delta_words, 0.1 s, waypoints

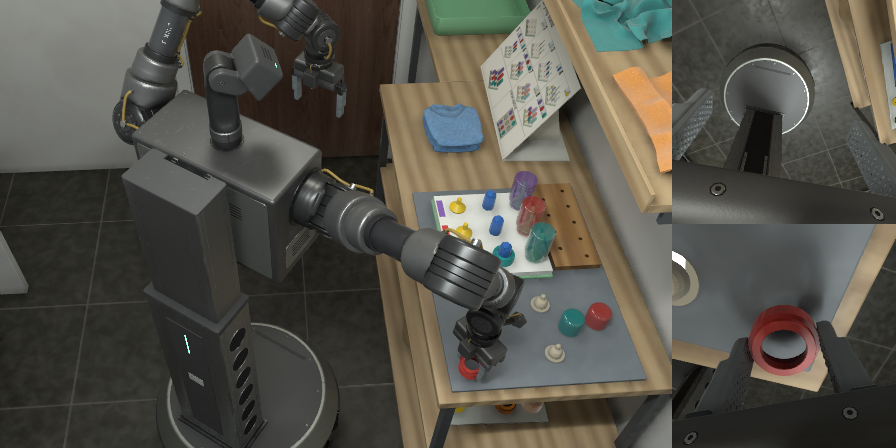R 328 1410 797, 0 100 0, 56 0 -83, 53. L -16 1172 1375, 0 100 0, 85 0 -52, 110. Base. Camera 1458, 2 76 64, 100 -2 0

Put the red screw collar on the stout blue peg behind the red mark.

R right 10 up 30 away 30 tipaway 0 close 6 L left 1 tipaway 0 B500500500
